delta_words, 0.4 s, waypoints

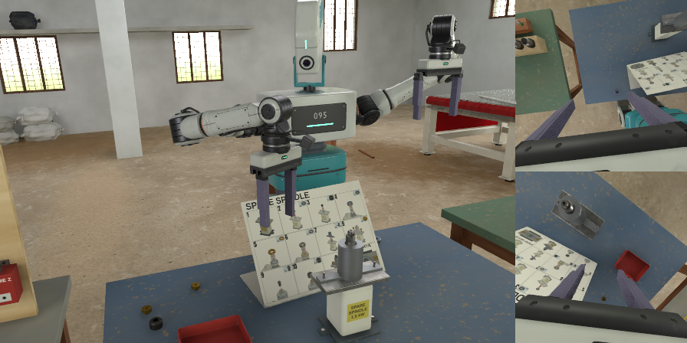R 34 388 909, -1 100 0, -71 0 -70, 78. L 547 212 1262, 0 100 0, -94 0 -33, 128. Base. Camera 689, -1 29 96, 100 4 0

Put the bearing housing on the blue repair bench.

R right 156 up 13 near 24 tipnear 1 cw 22 L right 0 tipaway 0 B500500500
